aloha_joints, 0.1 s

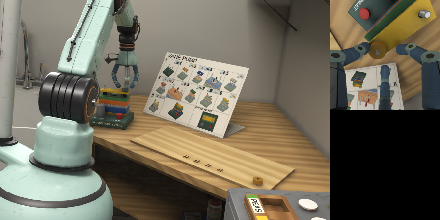R joints -31 36 72 -5 65 -15, 504 305 152, 0 0 -100, 67 74 0, 47, tips 0 -36 148, 26 15 146, -25 15 146. Torso joints 275. Base. Camera -626 -762 558, 76 57 -31, 62 -78 7
[-0.545, 0.634, 1.260, -0.082, 1.131, -0.262, 0.33, 0.000, -0.036, 0.148, 0.026, 0.015, 0.146, -0.025, 0.015, 0.146, 0.275, 0.000, 0.000, 0.000]

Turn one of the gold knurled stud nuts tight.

[-0.591, 0.650, 1.237, -0.084, 1.141, -0.212, 0.30, 0.000, -0.030, 0.147, 0.026, 0.015, 0.146, -0.025, 0.014, 0.146, 0.275, 0.000, 0.000, 0.001]
